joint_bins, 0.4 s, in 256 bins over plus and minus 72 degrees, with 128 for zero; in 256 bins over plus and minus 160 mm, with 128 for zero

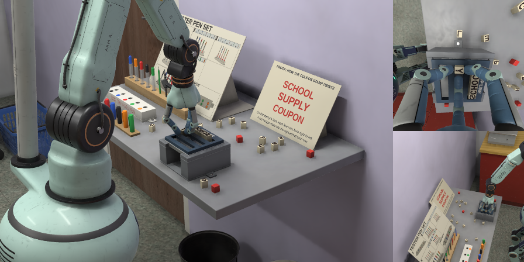R joints -17 12 129 5 28 41, 350 133 100, 6 10 -99, 89 -46 1, 17, tips 0 -20 146, 17 11 145, -9 5 141. Torso joints 290. Base. Camera -531 -1244 868, 50 75 -43, 82 -57 -4

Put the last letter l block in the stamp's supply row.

125 128 120 131 142 83 44 128 127 128 128 128 128 122 131 131 128 128 128 128
